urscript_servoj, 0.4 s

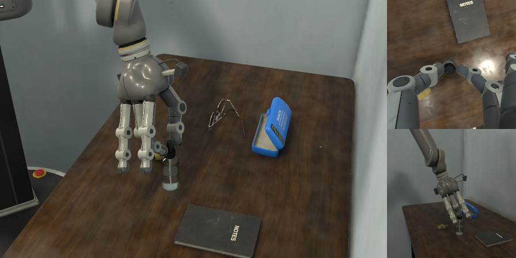R joints -51 43 -23 112 67 10 31, 586 301 847, 38 14 -91, 44 -90 5, 21, tips 0 -25 176, 30 103 173, 0 19 178, -30 103 173. Torso joints 780. Camera 1334 -64 1444, -72 41 -56, 49 87 1
servoj([-0.8908, 0.7565, -0.3959, 1.9609, 1.1653, 0.1795, 0.5339])
rq_move(219)
set_thumb([0.000, -0.025, 0.176])
set_index([0.030, 0.103, 0.173])
set_middle([0.000, 0.019, 0.178])
set_ring([-0.030, 0.103, 0.173])
set_torso([0.780])

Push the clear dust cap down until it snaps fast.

servoj([-0.8931, 0.7561, -0.3986, 1.9611, 1.1636, 0.1813, 0.5356])
rq_move(183)
set_thumb([0.000, -0.034, 0.176])
set_index([0.030, 0.123, 0.159])
set_middle([0.000, 0.032, 0.178])
set_ring([-0.030, 0.123, 0.158])
